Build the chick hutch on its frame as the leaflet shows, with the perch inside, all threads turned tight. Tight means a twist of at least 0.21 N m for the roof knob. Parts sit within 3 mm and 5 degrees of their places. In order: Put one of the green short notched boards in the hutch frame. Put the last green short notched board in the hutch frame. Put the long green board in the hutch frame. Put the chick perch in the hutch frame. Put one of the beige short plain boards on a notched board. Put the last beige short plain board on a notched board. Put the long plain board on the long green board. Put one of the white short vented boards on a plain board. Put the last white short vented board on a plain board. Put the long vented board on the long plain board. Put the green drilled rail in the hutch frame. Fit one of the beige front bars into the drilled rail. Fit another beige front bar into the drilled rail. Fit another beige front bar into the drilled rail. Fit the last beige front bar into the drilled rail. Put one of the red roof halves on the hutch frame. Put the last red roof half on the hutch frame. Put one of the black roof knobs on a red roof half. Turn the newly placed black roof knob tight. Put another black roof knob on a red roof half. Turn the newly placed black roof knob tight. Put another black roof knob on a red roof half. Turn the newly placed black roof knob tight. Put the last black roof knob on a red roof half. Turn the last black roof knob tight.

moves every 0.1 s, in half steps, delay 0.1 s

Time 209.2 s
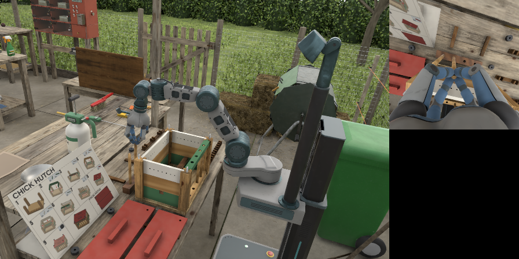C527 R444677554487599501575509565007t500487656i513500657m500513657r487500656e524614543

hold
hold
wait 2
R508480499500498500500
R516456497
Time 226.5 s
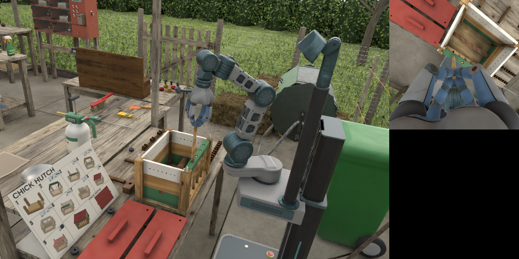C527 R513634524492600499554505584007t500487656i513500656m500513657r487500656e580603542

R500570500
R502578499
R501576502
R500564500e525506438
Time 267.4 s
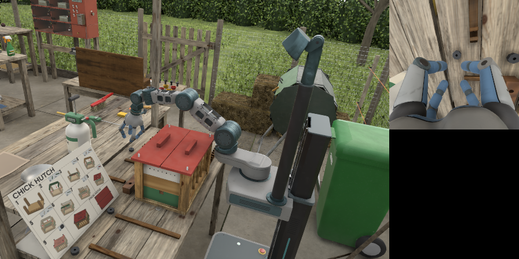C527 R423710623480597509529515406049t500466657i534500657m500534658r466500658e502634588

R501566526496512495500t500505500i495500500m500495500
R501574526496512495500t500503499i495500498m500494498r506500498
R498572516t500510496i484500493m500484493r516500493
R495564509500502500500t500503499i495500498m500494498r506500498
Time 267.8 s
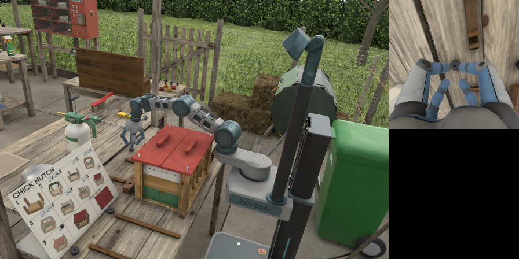C527 R424725628484598508522511403036t500472657i527500656m500527657r474500657e498644592

R495550504t500506498i490500496m500490496r510500496
R496536502t500495503i508500504m500508504r491500504
R498518501
Ri510500505m500511505r488500505
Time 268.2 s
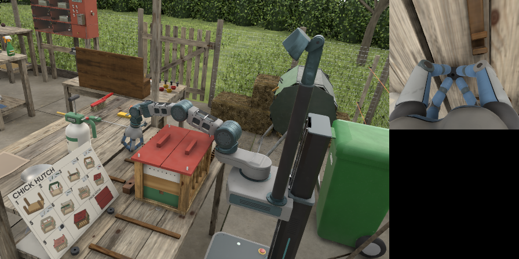C527 R423734628483598508522512403028t500475656i522500655m500522655r480500654e497651593

R500508500t500498501i504500502m500505502r492500503
Rt500499500m500501500
Rm500501500
hold
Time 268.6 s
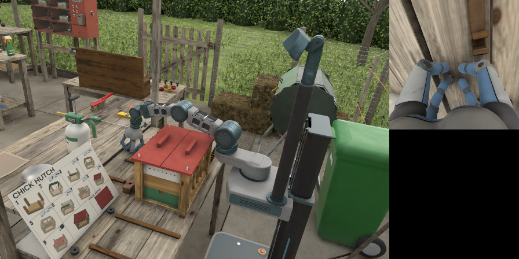C527 R423735628483598508522512403037t500472658i526500657m500528657r469500659e496652593

Ri503500501r501500500
R502494499t500498500i506500501m500504500r499500499
R504476498i507500501m500505500
R505448496i504500500m500503500
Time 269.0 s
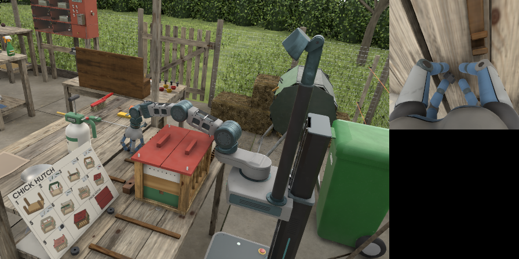C527 R423734628484598508522511403040t500471658i530500658m500530658r468500658e496652593

R507422490501498502500i500500499m500501500r501500500
R503412483503494503500i499500500m500499500
R499414474503490503500i499500500
R495434474503494503500
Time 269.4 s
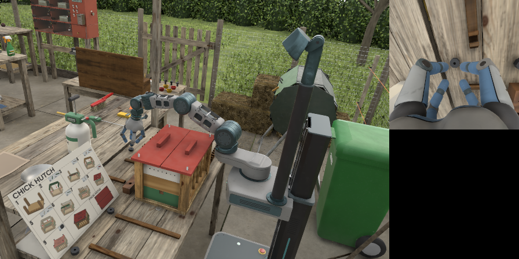C527 R424718626481598509524514404043t500470658i531500657m500531657r469500658e499641591

R495464485500506504500
R498486495498510505500
R500496500499506503500
hold
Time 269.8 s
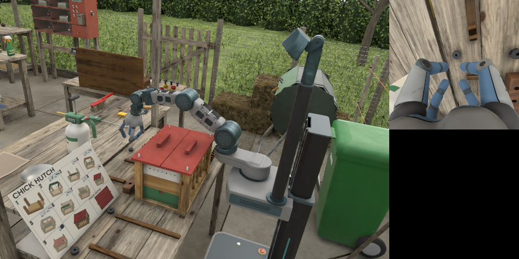C527 R423710623479597510521515403042t500470658i531500658m500531657r469500658e502634588

hold
hold
hold
R500522509500500496500t500503499i496500499m500496499r505500498
R499546518501498493500t500509497i487500496m500488496r514500495
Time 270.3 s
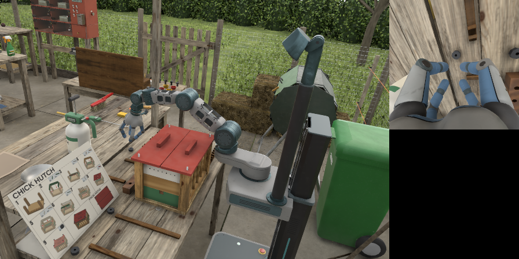C527 R423711623479597510521515403042t500470658i531500658m500531657r469500658e502634588

R497566523500498491500t500504499i495500498m500495498r506500498
R498574525500498491500t500508497i488500495m500488495r513500495
R497572517t500496501i505500502m500505502r494500502
R496562511t500495502m500506503r493500503
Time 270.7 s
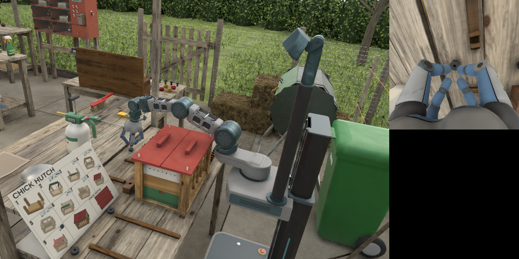C527 R423725628486598510524513404023t500478655i520500654m500520654r481500654e497646591

R498548505
R497536503t500498501
R498520501
hold
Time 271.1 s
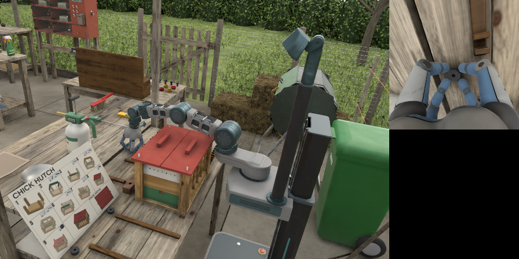C527 R422735629486598510524513404036t500472657i527500657m500527657r473500657e495655592

hold
Rt500506500i495500500m500496500r506500500
Rt500504499i497500499m500498499r503500499
Rt500510496i485500494m500485494r516500493
Rt500518490i472500485m500472485r529500484
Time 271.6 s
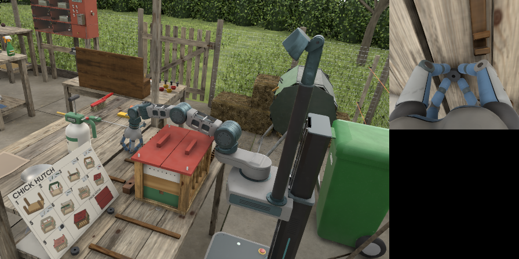C527 R422735628485598510523513404029t500476657i524500656m500524656r476500657e495655592

R500496500t500520489i469500482m500469482r531500481
R502474499r530500482
R505448498i470500482m500470482
R521424488502498504500t500519490i469500481m500469481r531500481
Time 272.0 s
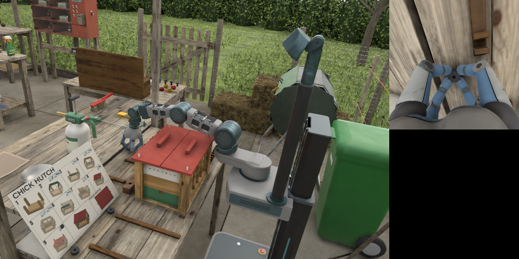C527 R422733628485598510523513404023t500479655i521500656m500521655r479500656e496653592

R539412478502496504500
R551398473500494500500t500521489i467500479m500467479r533500479
R555392471498494495500t500521488i466500478m500466478r534500478
R557390470498494495500
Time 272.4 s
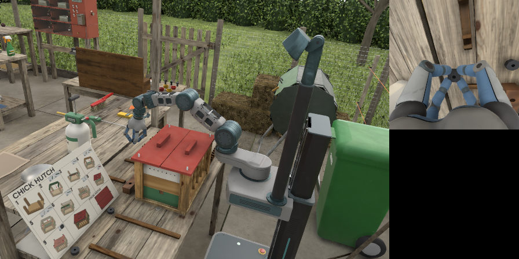C527 R429715625483598511526515404023t500479655i521500656m500521655r479500656e504632589

R558390468498494496500
R558390468498494496500
R558390468499494498500
R561392469499494498500
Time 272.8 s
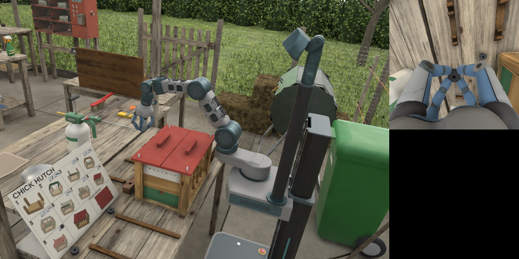C527 R442691618484598510530514406023t500479655i521500656m500521655r479500656e517615583

R565398464498494496500
R576416460498492496500
R590438451499492498500
R601468446499494498500e598470450
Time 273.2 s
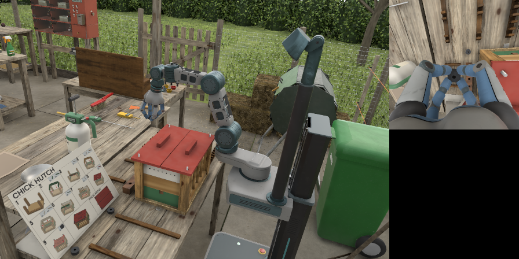C527 R456670610484598509534514407023t500479655i521500656m500521655r479500656e533605576

R601498446499494498500
R577518457
R551524473498496496500
R525518487
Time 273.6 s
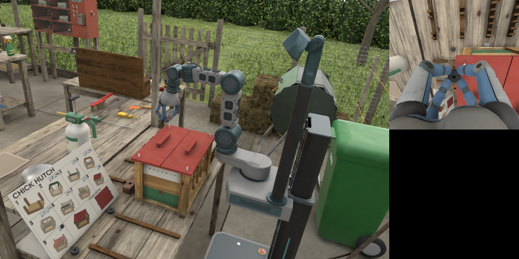C527 R476667600483598509538515409023t500479655i521500656m500521655r479500656e553600566

hold
hold
hold
hold
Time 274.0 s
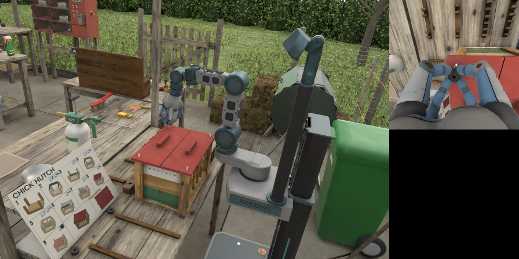C527 R479670598484598508539513409023t500479655i521500656m500521655r479500656e556600565

hold
hold
R502500504
R503502507t500520489i466500477m500465477
R502504510
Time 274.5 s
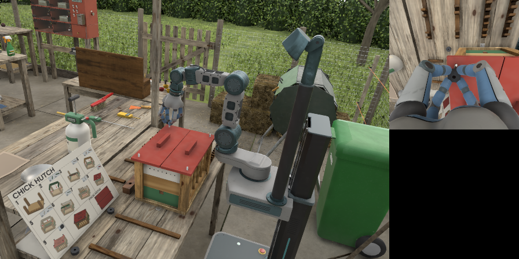C527 R480670599485599508539513409023t500479655i521500656m500521655r479500656e556600565

R502504510
R503504507
R502508505
R501510502
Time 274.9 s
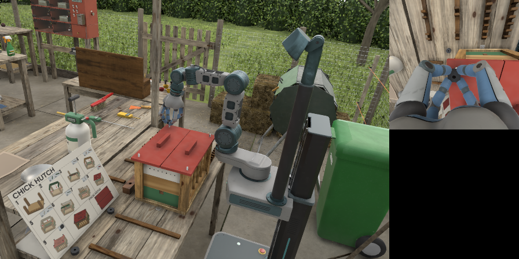C527 R480671600484598508539513409023t500479655i521500655m500521656r479500656e556600566

R500512500
R500510500
R500512500
R500512500
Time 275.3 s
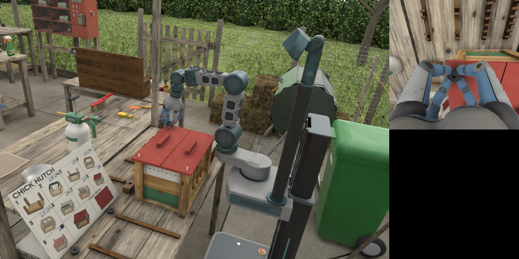C527 R480673601485599508539513409023t500479655i521500655m500521656r479500656e556600566

R500512500
hold
R500504500
hold
hold
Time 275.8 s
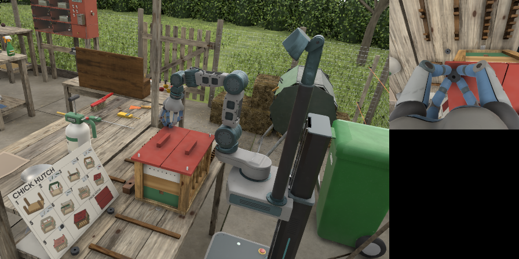C527 R480675601485599507539513409023t500479655i521500655m500521655r479500656e555600566

R500500500500500500500
hold
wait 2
R500500500500500500500
hold
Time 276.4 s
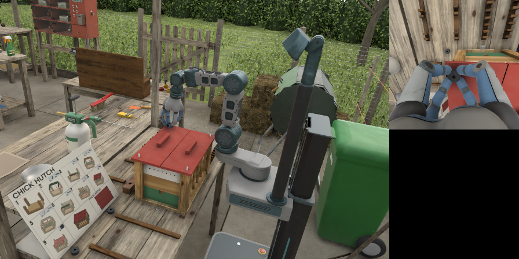C527 R480675601485599507539512409023t500479655i521500655m500521655r479500656e555600567

hold
hold
R500502500t500518491i469499481m500468480r531499481
R500504500503500503500t500508497i485500493m500485493r515500493
Rt500499500i501500500m500501500r499500500
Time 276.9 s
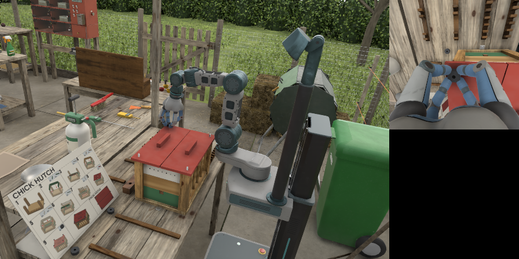C527 R480675601485599507539512409023t500478655i521500655m500521655r479500656e555600567

R500504500500498500500t500498500i503500500m500503500r498500500
R498504501497490493500t500496500i504500500m500504500r496500500
R496502502495482483500t500492500i508500500m500509500r491500500
R496498502493478479500t500491501i509500501m500509501r490500501
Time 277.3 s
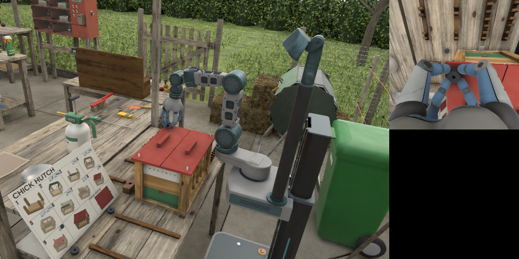C527 R480675601488599505544510411031t500475656i525500656m500525656r475500656e554600567

R496496502491480480500t500494501r493500501
R500498500494488487500i504500501m500504501
R500500500t500499501m500502501
Ri501500501
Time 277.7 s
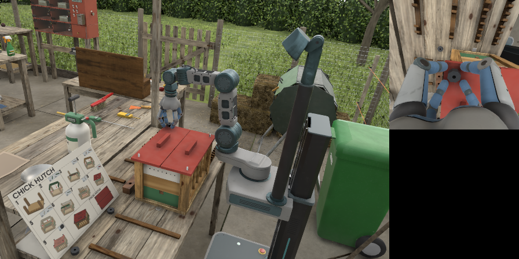C527 R480675601500600500555500416047t500467657i533500657m500533657r467500657e546601571

hold
Rt500506500i495500500m500495500r505500500
Rt500512500i488500500m500489500r511500500
Rt500512500i488500500m500489500r511500500
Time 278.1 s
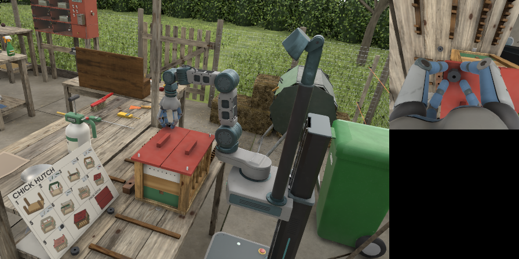C527 R480674601500600500555500416042t500470658i531500657m500531657r469500657e546601571

Rt500506500i490500500m500490500r507500500
Rt500500499i495500500m500495500r505500500
Rt500506497i493500497m500494497r507500497
Rt500517492i478500488m500480489r522500489
Rt500525487i466500478m500467479r534500478
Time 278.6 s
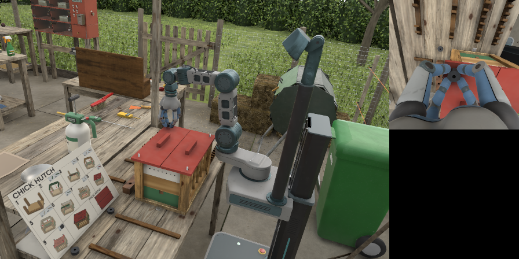C527 R480674601500600500555500416027t500476658i523500658m500523658r477500658e546601571

Rt500527484i463500474m500464475r537500474
R500502500t500524487i466500478m500467479r534500478
R500504500t500518491i474500484m500475485r526500485
hold
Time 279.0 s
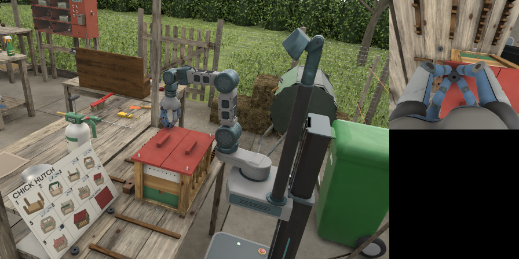C527 R480675601500600500555500416023t500479657i521500657m500521657r479500657e546601571

R500504500t500521489i470500481m500471482r530500482
Rt500523487i467500478m500468479r533500478
Rt500525485i464500475m500465476r536500475
R500504500500502500500
R500504500500522500500t500525486
R500504500500546500500
R500504500499574498500
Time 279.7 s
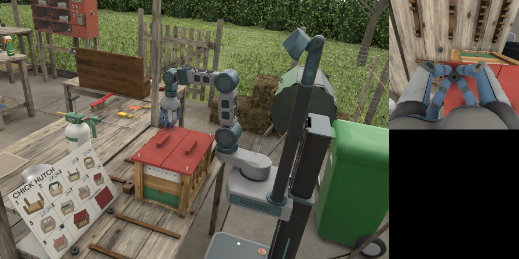C527 R480675601500600500545500411023t500479657i521500657m500521657r479500657e546601571

R500504500499598498500
R500504500500608500500
R500502500500610500500
R500502500500610500500
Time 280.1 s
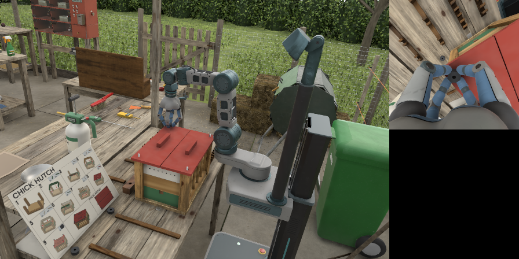C527 R480675601500600500476500403023t500479657i521500657m500521657r479500657e544601569

R500502500500610500500
R500502500500610500500
R500502500499610498500
R500502500499608498500
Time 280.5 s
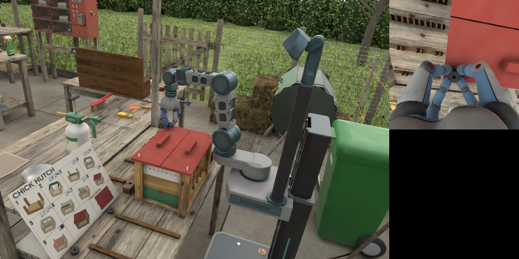C527 R480675601500600500412500452023t500479657i521500657m500521657r479500657e542601565

R500502500500608500500
R500502500500608500500
R500502500500608500500
R500502500500608500500
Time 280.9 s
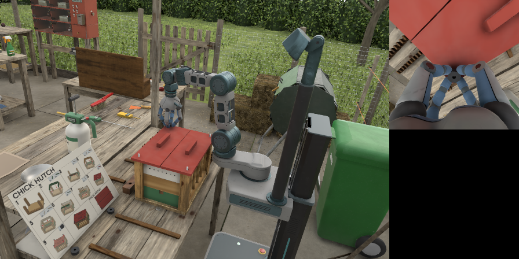C527 R480675601500600500405500530023t500479657i521500657m500521657r479500657e540602562

R500502500500608500500
R500502500500608500500
R500500500500608500500
R500500500500608500500
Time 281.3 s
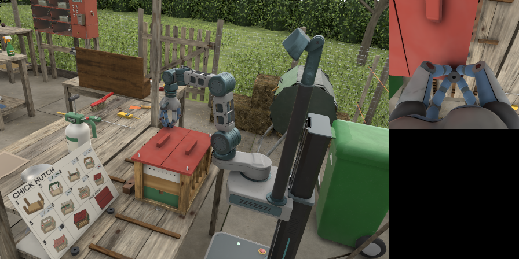C527 R480675601500600500457500590023t500479657i521500657m500521657r479500657e539602560

R500500500500610500500
R500500500500610500500
R500500500500608500500
R500500500500608500500
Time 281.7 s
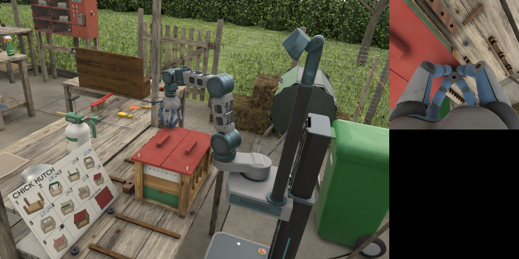C527 R480675601500600500536500593023t500479657i521500657m500521657r479500657e537603558

R500500500500608500500
R500500500500608500500
R500500500500608500500
R500500500502608499500
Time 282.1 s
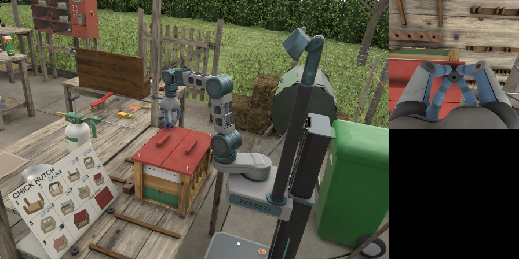C527 R480675601500600500593500538023t500479657i521500657m500521657r479500657e536603556

R500500500502600499500t500524487i463499475m500464476r536499475
R500500500500564500500
hold
Rt500522489i466499478m500467479r533499478
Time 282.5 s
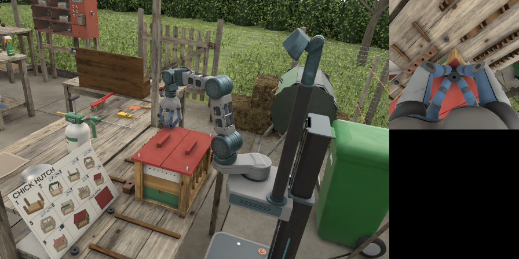C527 R480675601500600500598500480023t500479657i521500657m500521657r479500657e535604555

Rt500517492i473499484m500474485r526499484
R500500500500500500500t500513494i479499489m500480489r520499489
Rt500505498i493500497m500493497r507500497
Rt500499500i501500500m500501500r499500500
R500500500500496500500t500497500i503500500m500503500r497500500
R500500500500492500500t500496500i504500500m500504500r496500500
R500500500500474500500t500490500i510500500m500510500r490500500
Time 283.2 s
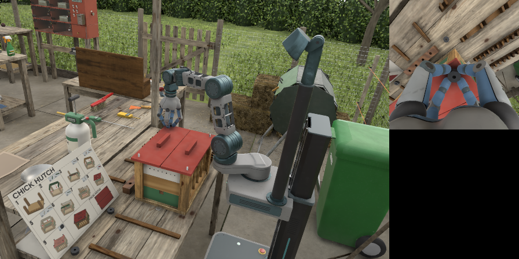C527 R480675601500600500598500481028t500476657i524500657m500524657r476500657e535604555

R500500500500454500500
R500500500500426500500i506500500m500506500r494500500e499500498
R500500500500404500500t500499500
R500500500500394500500
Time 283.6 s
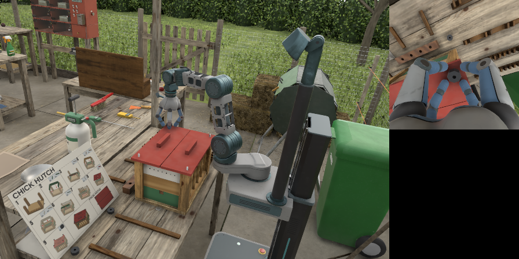C527 R480675601500600500599500515047t500467657i533500657m500533657r467500657e535603555

R501500502500392500500
R501500502500392500500
R500500500500392500500
R500500500500392500500
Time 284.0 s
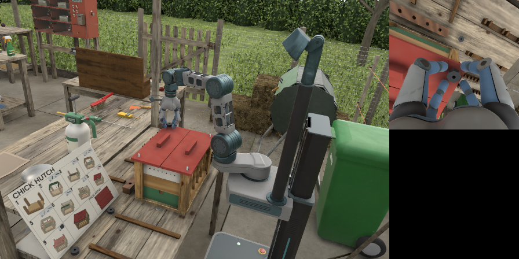C527 R480675601500600500557500582047t500467657i533500657m500533657r467500657e536603556

R500500500500394500500
R500500500500394500500
R500500500500392500500
R500500500499392498500
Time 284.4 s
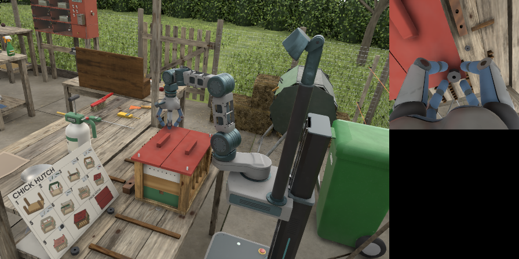C527 R480675601500600501481499598047t500467657i533500657m500533657r467500657e538602558

R500500500499392498500
R500500500500392500500
R500500500498392501500
R500500500500394500500
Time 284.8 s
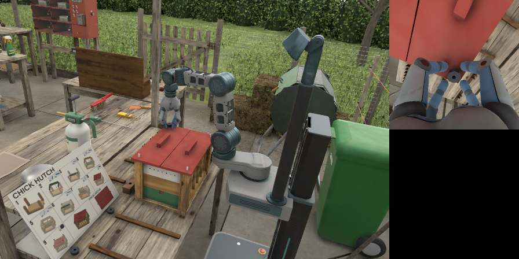C527 R480675601500600500415500553047t500467657i533500657m500533657r467500657e540602561

R501500502500394500500e503500507
R500498500500392500500
R499498498500392500500
R500500500500392500500
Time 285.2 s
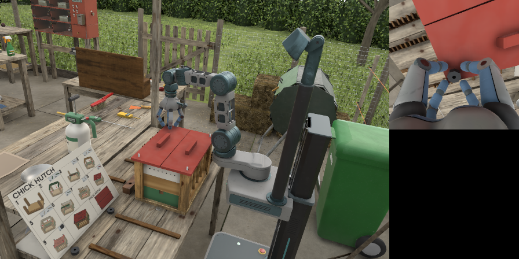C527 R480675601500600500403500475047t500467657i533500657m500533657r467500657e541602563

R501502502500392500500
R500500500500394500500
R500500500500394500500
R500500500500392500500
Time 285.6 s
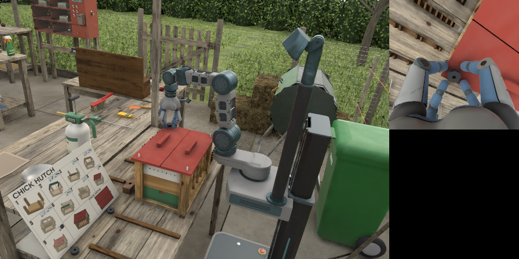C527 R480675601500600500451500413047t500467657i533500657m500533657r467500657e543601567

R500500500500392500500
R500498500500392500500
R500500500500400500500
R500500500500438500500
